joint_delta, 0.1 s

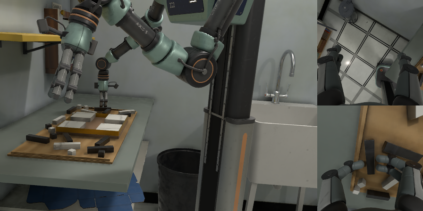R joints -27 57 62 74 -51 -110, 212 -655 32, 0 0 -100, 18 98 0, 24, tips 0 -21 129, 12 20 130, -12 20 130. L joints 16 -7 110 -17 -104 83, 546 243 289, 36 16 -92, 3 -99 -16, 126, tips 0 75 145, 12 -74 147, -12 -74 147. Torso joints 912. Base. Camera 614 866 410, -43 -88 -22, -90 42 6

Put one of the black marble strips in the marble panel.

R516486485487496491501t500500499i500500500m500500500 B500500500
